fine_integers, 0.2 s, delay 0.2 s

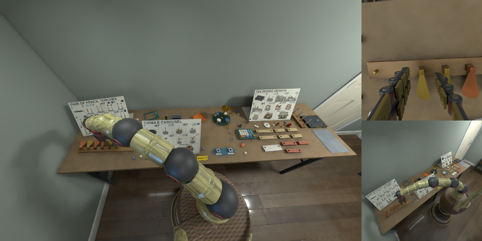R 631 500 87, 0 -1 -100, 34 94 -1, 45. Base. Camera 50 172 936, 57 -23 -79, -36 -93 1
63099,50044,8671,-5358,-30925,147,4490,0,0,0

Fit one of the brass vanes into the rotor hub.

63091,49911,8307,-5293,-30930,153,4491,-2,2,-3
